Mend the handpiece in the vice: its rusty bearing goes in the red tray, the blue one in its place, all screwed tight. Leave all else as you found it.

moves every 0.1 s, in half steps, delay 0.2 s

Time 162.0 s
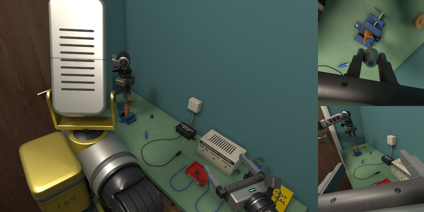C535 R556616348469507595594490531110e529660267 L466651481502600504532495595030e395609463

hold
hold
hold
L500512500
L500524500
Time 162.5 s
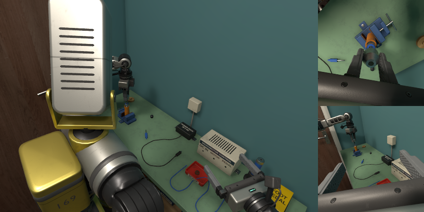C535 R556616348469507595594490531110e528660267 L465654481500600500511500599030e396609463

L500532500
L500534500
L500530500
L500524500
L500520500
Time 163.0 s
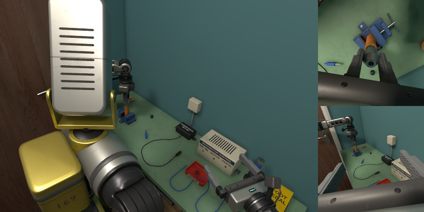C535 R556616348469507595594490531110e528660267 L466661481500600500511500599030e396610463

L500514500500508500500
L500508500500548500500
L501504502500592500500
L501504502500612500500
L501504502502616499500
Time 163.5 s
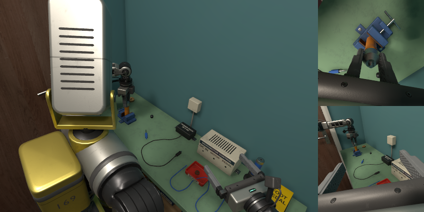C535 R556616348469507595594490531110e528660267 L465665481500600500536500593030e396611463

L501504502502616499500
L501504502500616500500
L501504502500616500500
L501504502500616500500
L501504502500616500500
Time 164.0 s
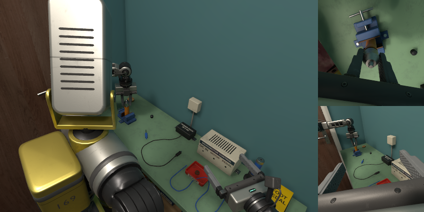C535 R556616348469507595594490531110e528660267 L465665481500600500599500512030e396611463

Re502500499 L501504502500616500500e500494500
L501504502500618500500
L501504502500618500500
L501504502500616500500
L501504502500616500500
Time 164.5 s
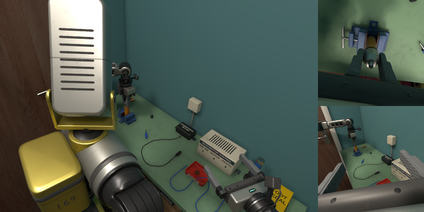C535 R556616348469507595594490531110e528660267 L465665481500600500556500417030e396610463

L501504502500616500500
L501504502500616500500
L501504502500618500500
L501504502500618500500
L501504502500616500500
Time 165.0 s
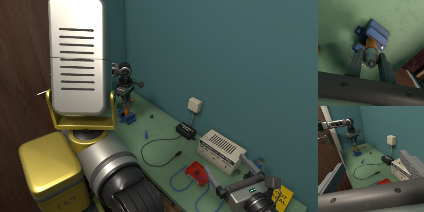C535 R556616348469507595594490531110e528660267 L465665481500600500452500412030e396611463

L501502502500616500500
L500502500500616500500
L500502500500616500500e499494503
L500502500500616500500
L500502500500616500500
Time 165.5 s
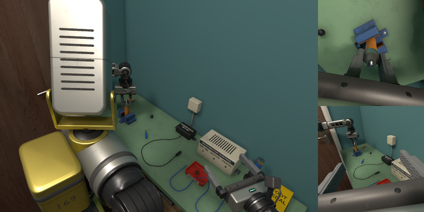C535 R556616348469507595594490531110e528660267 L465665481500600500400500503030e395611463

L500502500500616500500
L500500500500608500500
L500500500500566500500
L500500500500522500500
L500500500500504500500
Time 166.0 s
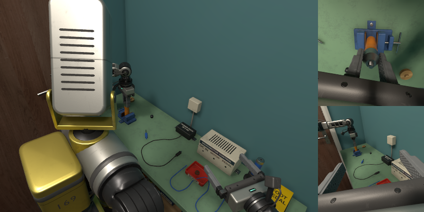C535 R556616348469507595594490531110e529660267 L465665481500600500451500587030e396611463

hold
L500500500500500500510
L500500500500500500509
hold
hold
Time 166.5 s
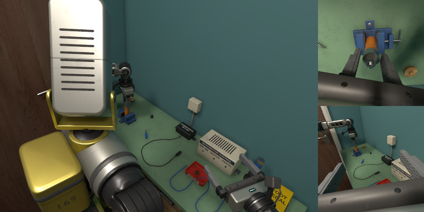C535 R556616348469507595594490531110e529660267 L465665481500600500455500589039e396611463

L501500502500492500500
L501500502500450500500
L500500500500406500500
L499500498500388500500
L500500500500384500500
L500500500500382500500
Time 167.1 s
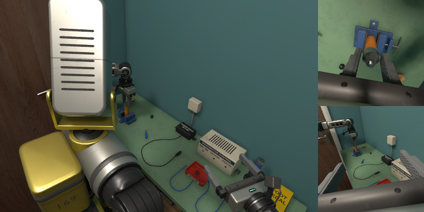C535 R556616348469507595594490531110e529660267 L465665481500600500425500567039e396611463

L500500500500382500500
L500500500500384500500e498494501
L500500500500384500500
L500500500500382500500
L500502500500382500500
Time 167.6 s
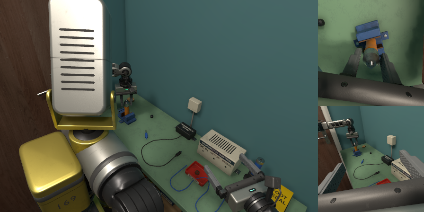C535 R556616348469507595594490531110e528660267 L465665481500600500407500463039e396611463

L500500500500382500500
L500500500500384500500
L500500500500384500500
L500500500500382500500
L500500500500382500500
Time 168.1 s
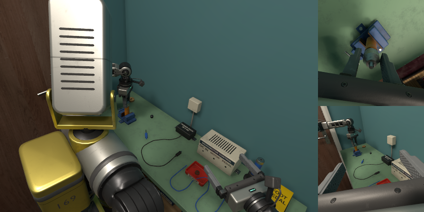C535 R556616348469507595594490531110e528660267 L465665481500600500493500400039e396611463

L500500500500384500500
L500500500500384500500
L500500500500382500500e499494503
L500500500500382500500
L500498500500384500500
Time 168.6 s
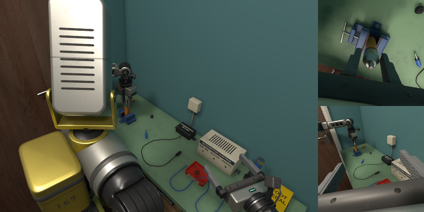C535 R556616348469507595594490531110e528660267 L465665481500600500586500449039e396611463

L500500500500384500500
L500500500500382500500
L500500500500382500500
L500500500500392500461
L500500500500434500500
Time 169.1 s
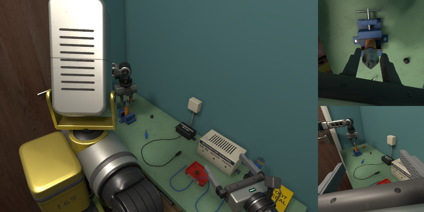C535 R556616348469507595594490531110e529660267 L465665481500600500583500556039e395611463

L500500500498476501500
hold
L501500502500508500500
L501500502500550500500
L501500502500594500500
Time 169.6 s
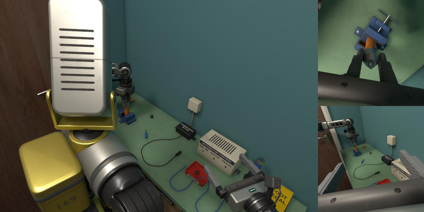C535 R556616348469507595594490531110e529660267 L465665481500600500544500590030e395611463

L501500502500614500500
L500500500500618500500
L500500500500618500500e499494503
L500500500500618500500
L500500500500618500500
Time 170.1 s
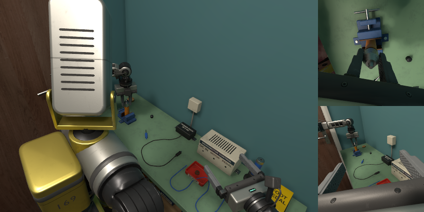C535 R556616348469507595594490531110e529660267 L465665481500600500595500530030e396611463

L500500500500618500500
L500500500500616500500
L500500500500616500500
L500500500500618500500
L500500500500618500500
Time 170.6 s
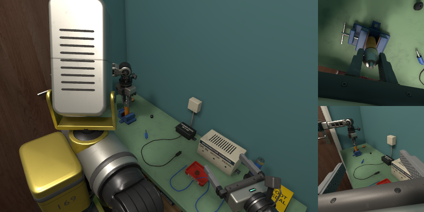C535 R556616348469507595594490531110e529660267 L465665481500600500576500435030e396611463

L500500500500618500500
L501500502500618500500
L501500502500616500500e496494501
L501500502500616500500
L501500502500618500500
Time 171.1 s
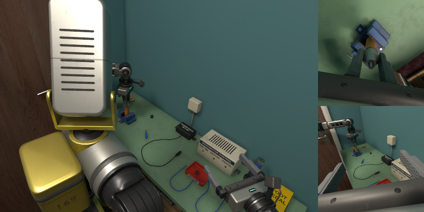C535 R556616348469507595594490531110e529660267 L465665481500600500464500407030e396611463

L501500502500618500500
L501500502500616500500
L501500502500616500500
L501500502500618500500
L501500502500618500500
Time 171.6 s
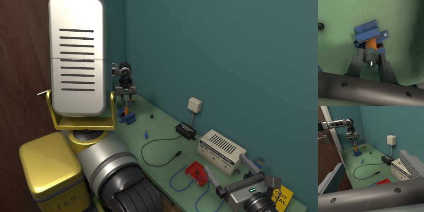C535 R556616348469507595594490531110e529660267 L465665481500600500400500490030e396611463

L501500502500616500500
L501500502500608500500
L501500502500568500500
L501500502500524500500
hold
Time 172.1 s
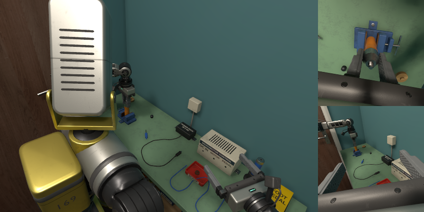C535 R556616348469507595594490531110e529660267 L465665481500600500445500584030e395611463

hold
L501500502500500500510
L501500502500500500509
L501500502500498500500
hold
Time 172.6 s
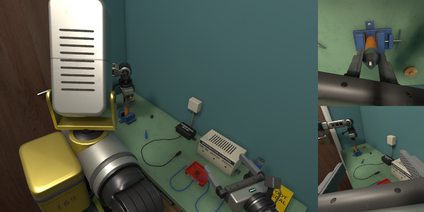C535 R556616348469507595594490531110e529660267 L465665481500600500455500589030e395611463

L500500500500492500500
L500500500500450500500
L500500500500406500500e501496502
L499500498500388500500
L500500500500384500500
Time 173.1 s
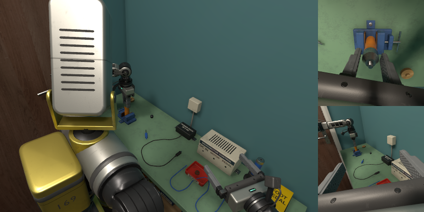C535 R556616348469507595594490531110e529660267 L465665481500600500448500585039e396611463

L500502500500382500500
L500500500500382500500
L500500500500382500500
L500500500499384498500
L500500500499384498500
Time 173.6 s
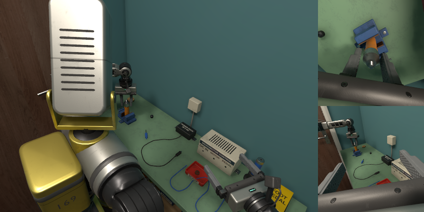C535 R556616348469507595594490531110e529660267 L465665481500600500400500495039e396611463

L500500500500382500500e499494503
L500500500500382500500
L500498500500384500500
L499500498500384500500
L500500500500382500500
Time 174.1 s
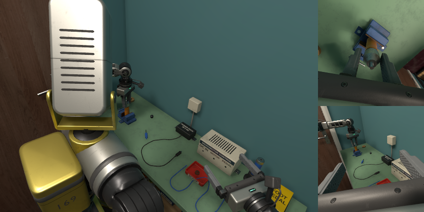C535 R556616348469507595594490531110e529660267 L466665481500600500471500404039e395610463

L500500500500382500500
L500500500500384500500
L500500500500384500500
L500500500500382500500
L500500500500382500500
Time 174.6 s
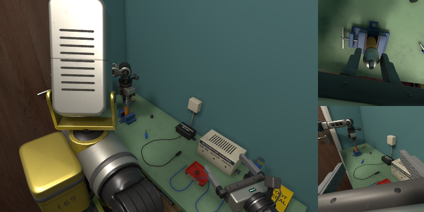C535 R556616348469507595594490531110e529660267 L465665481500600500573500432039e395611463

L502500499500384500500
L500500500500384500500e501496502
L500500500500382500500
L501500502500382500500
L500502500500392500461
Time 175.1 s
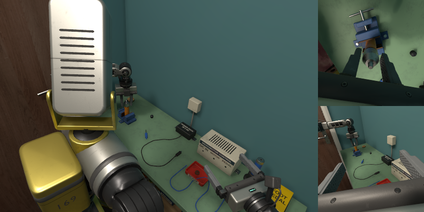C535 R556616348469507595594490531110e529660267 L465665481500600500594500535039e396611463

L500500500500432500500
hold
hold
L501500502500508500500
L501500502500550500500
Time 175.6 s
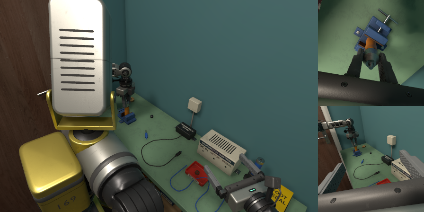C535 R556616348469507595594490531110e529660267 L465665481500600500544500590030e396611463

L501500502500594500500
L501500502500614500500
L501500502500618500500
L501500502500620500500e499492503
L501500502500620500500
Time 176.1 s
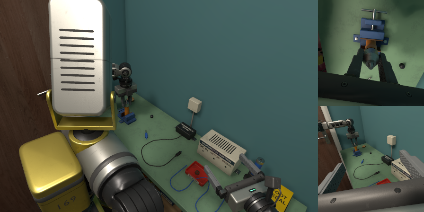C535 R556616348469507595594490531110e529660267 L465665481500600500586500551030e396611463

L500500500500618500500
L500500500500618500500
L500500500500618500500
L501500502500618500500
L501500502500618500500
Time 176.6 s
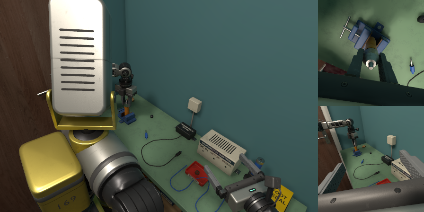C535 R556616348469507595594490531110e529660267 L465666481500600500583500444030e396610463

L501500502500616500500
L501500502500616500500
L501500502500618500500
L501500502500618500500
L501500502500618500500
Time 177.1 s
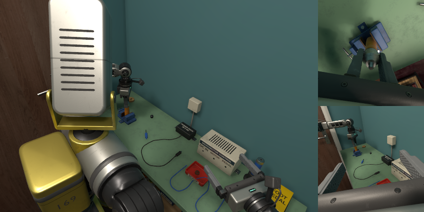C535 R556616348469507595594490531110e529660267 L465666481500600500487500401030e395611463

L501500502500616500500
L501500502500616500500
L501500502500618500500e499492503
L501500502500618500500
L501500502500616500500
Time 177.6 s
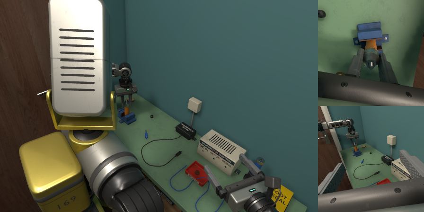C535 R556616348469507595594490531110e529660267 L465666481500600500405500468030e396611463

L501500502502616499500
L501500502502618499500
L501500502500610500500
L501500502500568500500
hold
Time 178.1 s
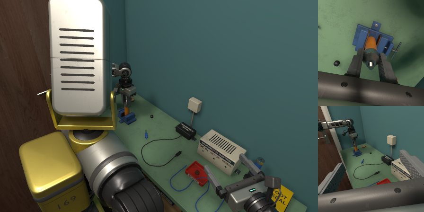C535 R556616348469507595594490531110e529660267 L465666481500600500430500571030e395610463

L501500502500504500500
hold
hold
L501500502500498500510
hold
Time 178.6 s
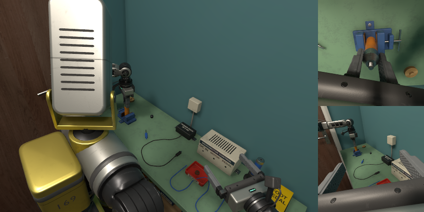C535 R556616348469507595594490531110e529660267 L465666481500600500455500589030e396611463

hold
hold
L499500498500492500500
L499500498500450500500
L500500500500406500500
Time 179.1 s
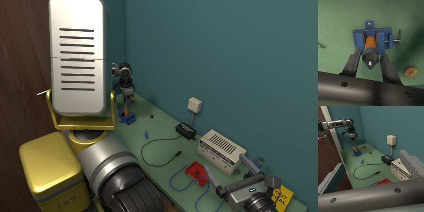C535 R556616348469507595594490531110e529660267 L465666481500600500454500589040e396611463

L500500500500388500500
L500500500500384500500
L500500500500382500500
L500500500500382500500
L500500500500384500500
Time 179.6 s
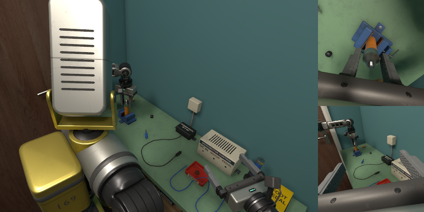C535 R556616348469507595594490531110e529660267 L465666481500600500404500528040e396611463

L500500500500384500500e499494503
L500500500500382500500
L500498500500382500500
L500500500500384500500
L500500500500384500500
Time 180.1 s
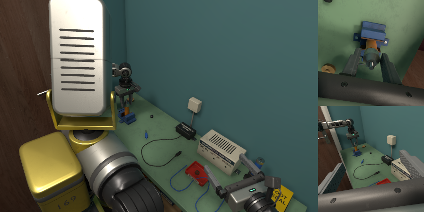C535 R556616348469507595594490531110e529660267 L466666481500600500433500426040e396610463

L500500500500382500500
L500500500500382500500
L500500500500384500500
L500500500500384500500
L500500500500382500500
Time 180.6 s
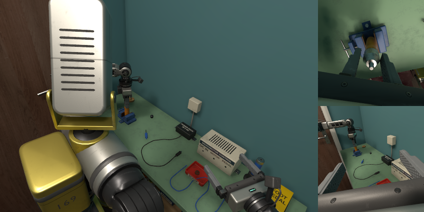C535 R556616348469507595594490531110e529660267 L465666481500600500537500407040e396611463

L500500500500382500500
L500500500500384500500e501496502
L500500500500384500500
L500500500500382500500
L500500500500382500500
